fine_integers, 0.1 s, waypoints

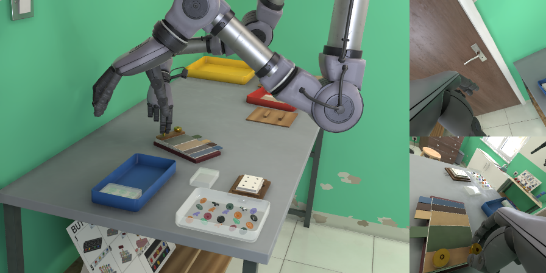R 389 -332 58, 0 0 -100, -15 99 0, 18, tips 15 29 124, 22 61 125, 5 62 125, -12 43 56, -28 40 51. L 415 289 318, 0 0 -100, -100 0 0, 96, tips 15 12 123, 26 -105 124, 5 -106 125, -16 -106 122, -40 -102 103. Base. Camera 308 1234 626, -3 -94 -35, -100 0 6
38925,-33209,5823,2284,-31318,37,1750,1508,2860,12419,2167,6067,12495,500,6152,12543,-1179,4297,5555,-2782,4050,5076,41504,28949,31766,-22223,22203,-1,9600,1502,1200,12308,2592,-10544,12443,500,-10621,12530,-1612,-10634,12168,-3973,-10203,10318,0,0,0

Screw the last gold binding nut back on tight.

38885,-33093,5681,2169,-31344,12,247,1661,4086,12100,2161,5518,12319,500,5460,12260,-1164,4266,5578,-2761,4057,5069,41554,28900,31773,-22225,22204,-3,9600,1500,1199,12308,2592,-10544,12443,500,-10621,12530,-1612,-10634,12168,-3973,-10203,10318,2,17,7
